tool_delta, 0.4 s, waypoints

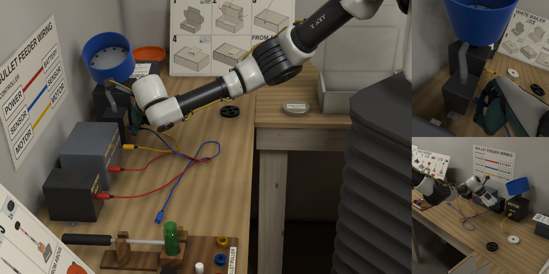R -223 770 1265, -34 94 4, 13 0 99, 2, tips 18 34 106, 18 57 107, 7 45 63, -10 43 56, -22 42 51. Base. Camera 809, -2 53 85, 100 4 0

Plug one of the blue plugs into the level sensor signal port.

R511497503500500500498t503518490i504482489m500500500r500500500l501500500 B500500500
